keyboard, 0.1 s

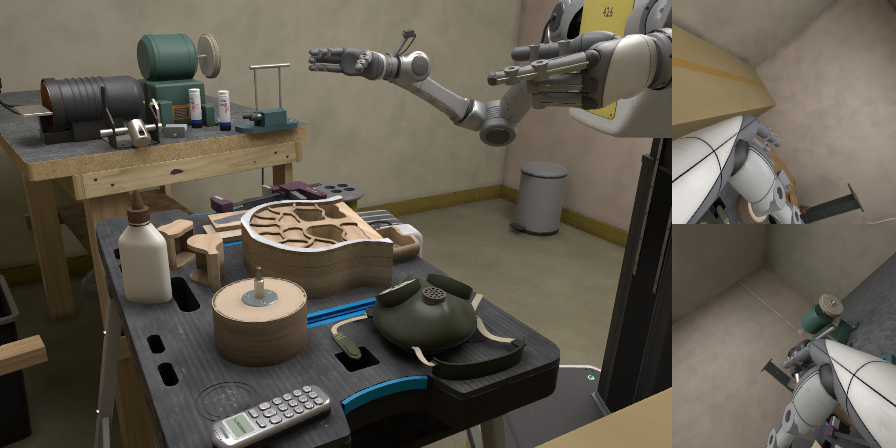R 1 123 1387, -50 -1 -86, -86 -11 50, 104, tips 9 -10 133, 25 112 135, 7 113 135, -11 113 131. L 198 61 667, -89 5 45, 43 -20 88, 73, tips 9 10 133, 17 -112 134, 6 -47 80, -10 -43 71. Camera 458, 0 36 93, 100 0 0

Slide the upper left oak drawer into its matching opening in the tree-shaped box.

L> a8 f1 w2 i4 e1
